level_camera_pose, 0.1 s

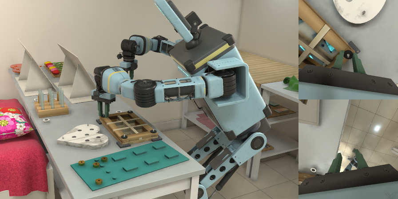R -101 620 2019, 0 100 0, 54 -1 84, 40. L -204 683 1660, 0 100 0, -87 0 49, 27. Base. Camera 727, 1 34 94, 100 -3 0
R475655755500600500554499584040 L449671665500600500413500549027 B500500500

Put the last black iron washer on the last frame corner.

L449671665500600500413500549041
